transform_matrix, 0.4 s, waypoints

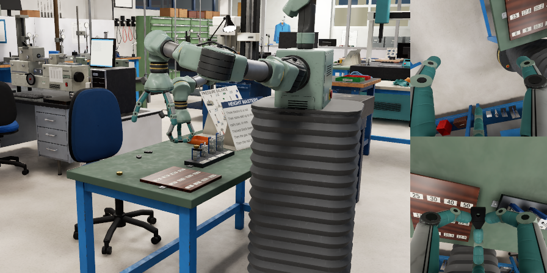R 548 -36 113, 0 0 -100, -50 -87 0, 26, tips 0 -22 133, 18 10 132, -17 9 132. L 424 418 304, 0 0 -100, 0 -100 0, 142, tips 0 82 147, 71 -41 147, -71 -41 147. Base. Camera -261 1803 582, 35 -91 -22, -93 -36 1
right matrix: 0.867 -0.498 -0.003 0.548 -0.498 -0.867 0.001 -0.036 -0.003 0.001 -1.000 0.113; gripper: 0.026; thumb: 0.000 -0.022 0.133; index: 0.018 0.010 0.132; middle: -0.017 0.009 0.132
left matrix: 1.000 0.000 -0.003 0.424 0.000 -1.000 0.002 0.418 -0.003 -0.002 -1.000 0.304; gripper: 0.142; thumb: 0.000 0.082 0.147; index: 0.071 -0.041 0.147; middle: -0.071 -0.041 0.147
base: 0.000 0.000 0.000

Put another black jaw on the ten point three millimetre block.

right matrix: 0.867 -0.498 -0.003 0.548 -0.498 -0.867 -0.002 -0.035 -0.002 0.003 -1.000 0.113; gripper: 0.011; thumb: 0.000 -0.019 0.130; index: 0.014 0.006 0.129; middle: -0.017 0.007 0.131
left matrix: 1.000 0.001 -0.001 0.424 0.001 -1.000 0.001 0.419 -0.001 -0.001 -1.000 0.304
base: -0.029 -0.051 -0.165
